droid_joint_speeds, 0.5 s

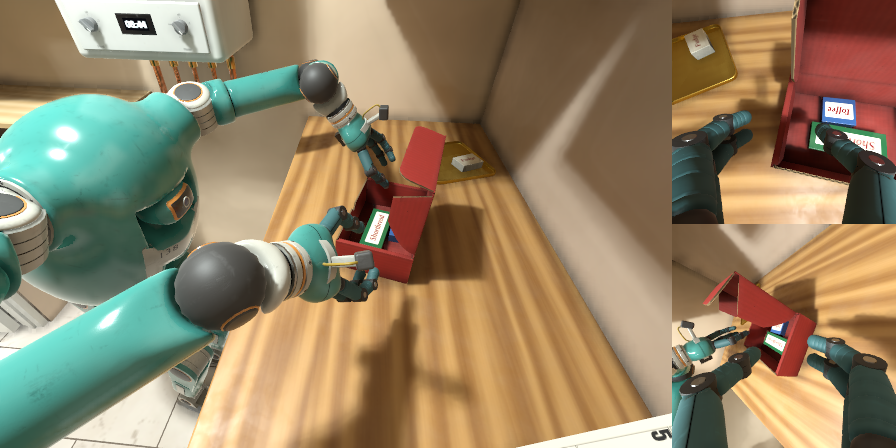R joints 98 79 -52 103 -62 46 -59, 588 -104 157, 37 78 -51, 36 -62 -70, 51, tips 0 -35 145, 12 34 146, -12 33 146. L joints 104 69 -52 117 64 -99 160, 578 206 107, 61 13 -78, 10 -99 -9, 70, tips 0 44 145, 12 -43 146, -12 -43 147. Torso joints 388. Base. Camera 637 -420 492, -20 72 -66, 96 27 1

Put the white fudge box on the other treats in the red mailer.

[0.00, 0.00, 0.00, 0.00, 0.00, 0.00, 0.00, 0.59, 0.000, 0.000, 0.000, 0.000, 0.000, 0.000, 0.000, 0.000, 0.000, -0.14, 0.17, 0.06, -0.45, -0.04, 0.11, -0.19, 0.45, 0.000, 0.000, 0.000, 0.000, 0.000, 0.000, 0.000, 0.000, 0.000, 0.000, 0.000, 0.000, 0.000]
